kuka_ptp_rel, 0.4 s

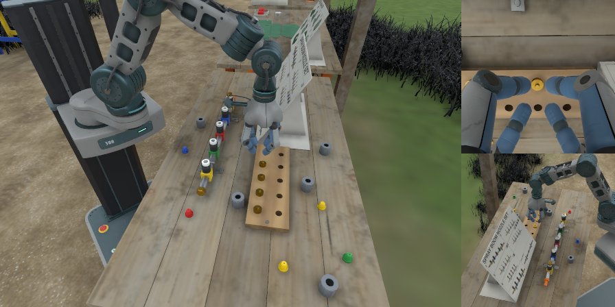R joints -22 -20 26 100 0 54 -45, 508 330 97, -1 0 -100, 5 100 0, 33, tips 0 -26 158, 26 0 158, 0 26 158, -26 0 158. Torso joints 586. Base. Camera 943 -108 588, -61 46 -65, 61 79 -2

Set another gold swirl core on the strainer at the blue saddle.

PTP_REL {A1 -0.30, A2 0.69, A3 2.64, A4 -3.09, A5 0.02, A6 0.65, A7 -0.68}
GRIP(32.9)
